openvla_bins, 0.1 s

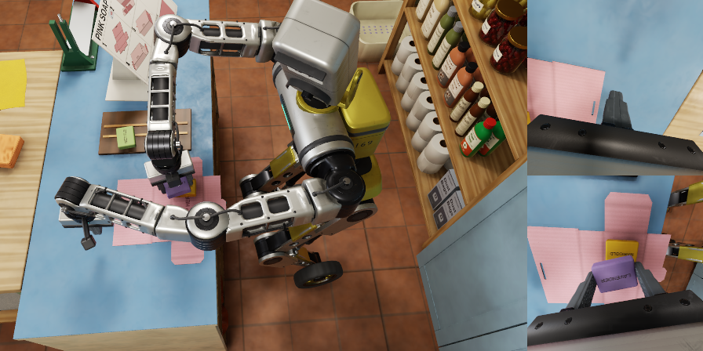R -232 24 1158, -1 44 90, 94 -31 16, 63. L -419 136 1095, -11 46 88, -99 1 -13, 0. Base. Camera 1121, 3 -46 -89

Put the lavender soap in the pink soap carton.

131 139 133 127 134 142 128 128 128 128 128 128 128 0 128 128 128
